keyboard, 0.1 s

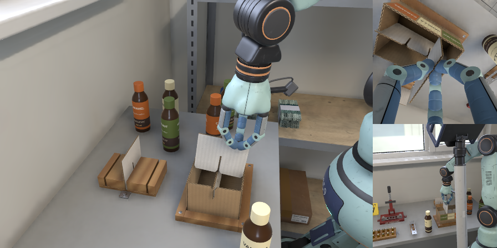R 103 366 508, -7 100 4, -24 2 -97, 0, tips 0 -9 147, 6 4 146, -6 4 146. Base. Camera 1399, -1 54 84, 100 1 0

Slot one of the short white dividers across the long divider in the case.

> a3 f7 l1
